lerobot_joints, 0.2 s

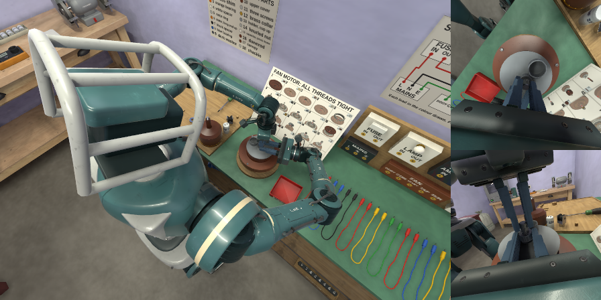R joints 65 28 -100 55 -6 81 -120, 456 -54 132, -38 92 -7, 92 38 -1, 25. L joints 91 5 -101 81 -87 79 -162, 452 -44 159, -1 0 -100, 84 54 0, 14. Torso joints 449. Base. Camera -10 -288 928, 36 37 -85, 68 -74 -3
{"right_j1.pos": 64.7, "right_j2.pos": 28.5, "right_j3.pos": -99.8, "right_j4.pos": 55.1, "right_j5.pos": -6.3, "right_j6.pos": 81.1, "right_j7.pos": -119.8, "right_grip.pos": 23, "left_j1.pos": 90.8, "left_j2.pos": 5.0, "left_j3.pos": -101.5, "left_j4.pos": 80.9, "left_j5.pos": -87.1, "left_j6.pos": 79.0, "left_j7.pos": -161.6, "left_grip.pos": 13, "t1.pos": 448.7, "forward.pos": 0.0, "left.pos": 0.0, "turn_left.pos": 0.0}

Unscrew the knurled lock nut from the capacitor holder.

{"right_j1.pos": 64.7, "right_j2.pos": 28.5, "right_j3.pos": -99.8, "right_j4.pos": 55.1, "right_j5.pos": -6.4, "right_j6.pos": 81.3, "right_j7.pos": -119.8, "right_grip.pos": 36, "left_j1.pos": 90.8, "left_j2.pos": 5.2, "left_j3.pos": -101.5, "left_j4.pos": 81.2, "left_j5.pos": -87.1, "left_j6.pos": 79.0, "left_j7.pos": -161.7, "left_grip.pos": 33, "t1.pos": 448.7, "forward.pos": 0.0, "left.pos": 0.0, "turn_left.pos": 0.0}
